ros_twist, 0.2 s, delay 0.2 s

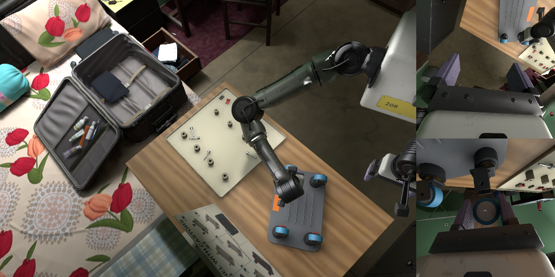R 336 -274 119, -62 -17 -77, 26 -97 0, 49. L 369 -17 465, 0 0 -100, 0 -100 0, 94. Base. Camera 753 -221 1299, -31 -33 -89, -48 87 -15

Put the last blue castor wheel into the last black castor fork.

right_twist: {linear: {x: 0.000, y: 0.000, z: 0.000}, angular: {x: 0.00, y: 0.00, z: 0.00}}
right_gripper: {position: 0.039}
left_twist: {linear: {x: 0.000, y: 0.000, z: 0.000}, angular: {x: 0.00, y: 0.00, z: 0.00}}
left_gripper: {position: 0.094}
cmd_vel: {linear: {x: 0.000, y: 0.000}, angular: {z: 0.00}}
